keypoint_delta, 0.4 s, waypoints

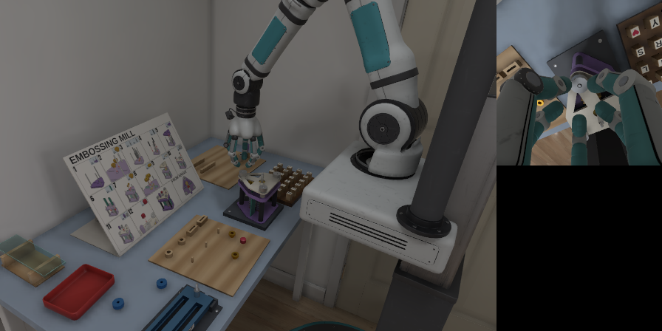R 11 502 997, 0 100 0, 93 0 -37, 38, tips 0 -27 146, 26 -8 147, 16 22 146, -16 22 146, -26 -8 147. Base. Camera 686, 2 46 89, 100 -5 0

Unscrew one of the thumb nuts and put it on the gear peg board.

R500526500495499502504499499t500500500i500500501m500500500r500500500l500500500
